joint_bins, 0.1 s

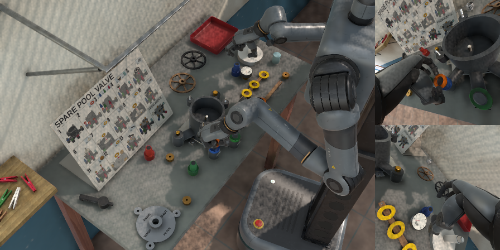R joints -23 33 -22 132 7 -62 24, 407 -221 109, 0 0 -100, 99 17 0, 31, tips 17 13 109, 27 79 110, 6 43 74, -13 40 66. L joints -27 13 -29 127 -20 -74 39, 368 195 77, -12 -1 -99, -96 -26 12, 18, tips 17 -23 108, 26 -68 109, 6 -45 65, -13 -42 58. Torso joints 769. Camera 127 1063 1407, 22 -55 -80, -93 -37 0

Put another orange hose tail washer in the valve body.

128 128 128 128 128 128 128 83 128 128 128 128 128 128 128 128 128 128 128 128 128 128 128 125 128 131 129 8 128 127 128 128 128 128 128 128 128 128 128 128 128
